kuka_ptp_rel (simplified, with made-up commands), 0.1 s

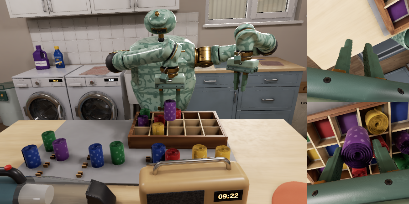R joints 107 -4 -79 60 -136 130 17, 535 49 180, -1 -1 -100, 1 -100 1, 49. L joints 130 67 -100 111 153 -127 46, 433 342 212, 0 -1 -100, -69 -72 0, 20. Torso joints 278. Base. Camera 1314 63 504, -92 -9 -37, -8 100 -4

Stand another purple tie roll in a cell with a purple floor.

R: PTP_REL {A1 -1.21, A2 -1.60, A3 -0.27, A4 -1.99, A5 -0.33, A6 -1.53, A7 0.33}
R: GRIP(42.9)
L: PTP_REL {A1 -0.01, A2 0.07, A3 0.01, A4 0.00, A5 -0.01, A6 -0.01, A7 -0.05}
